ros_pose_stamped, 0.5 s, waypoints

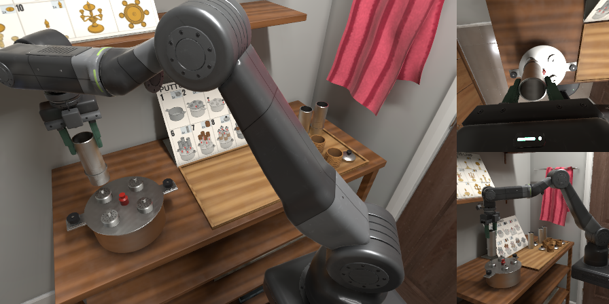R 503 460 289, 0 -1 -100, 11 -99 1, 49. Base. Camera -124 322 703, 73 -27 -63, -35 -94 -1
pose: {position: {x: 0.5032, y: 0.4598, z: 0.2888}, orientation: {x: 0.998, y: 0.057, z: -0.001, w: 0.003}}
gripper: {position: 0.0489}
base: {forward: 0.0000, left: 0.0000, turn_left: 0.000}

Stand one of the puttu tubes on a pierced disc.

pose: {position: {x: 0.5024, y: 0.4688, z: 0.2620}, orientation: {x: 0.998, y: 0.058, z: -0.001, w: 0.001}}
gripper: {position: 0.0358}
base: {forward: 0.0001, left: -0.0001, turn_left: 0.000}
